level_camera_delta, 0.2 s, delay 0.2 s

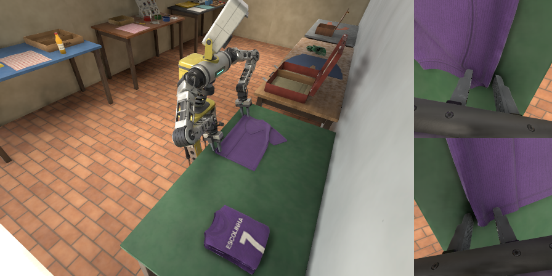R 112 930 933, 29 94 -18, 80 -34 -49, 34. L 338 930 1310, 29 94 -18, -80 34 49, 34. Base. Camera 1752, 4 67 74, 100 -5 0

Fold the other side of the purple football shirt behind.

R499495501502500504500 L499496502502500504500
